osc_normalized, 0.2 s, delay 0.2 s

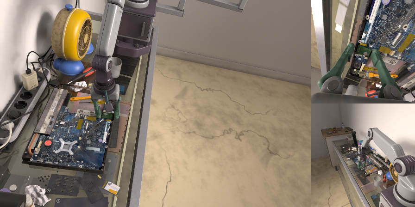R 512 -7 33, -1 14 -99, 7 -99 -14, 46. Camera 1096 66 708, -70 10 -70, -6 98 20

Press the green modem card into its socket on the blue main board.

[0.000, 0.000, 0.003, 0.000, 0.000, 0.000, -0.05]
